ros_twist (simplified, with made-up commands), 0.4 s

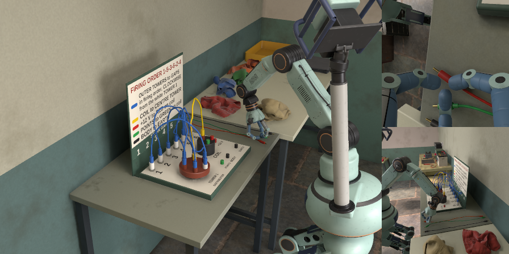R 338 -216 27, -42 12 -90, 84 -34 -43, 12, tips 0 -15 131, 12 7 131, -12 7 131. Base. Camera -216 1557 1048, 42 -78 -47, -88 -47 0

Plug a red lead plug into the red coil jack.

twist: {linear: {x: 0.007, y: -0.018, z: 0.003}, angular: {x: 0.15, y: 0.34, z: 0.80}}
gripper: {position: 0.017}
thumb: {thumb_x: 0.000, thumb_y: -0.009, thumb_z: 0.011}
index: {index_x: 0.018, index_y: 0.012, index_z: 0.014}
middle: {middle_x: -0.022, middle_y: 0.014, middle_z: 0.014}
cmd_vel: {linear: {x: 0.000, y: 0.000}, angular: {z: 0.000}}
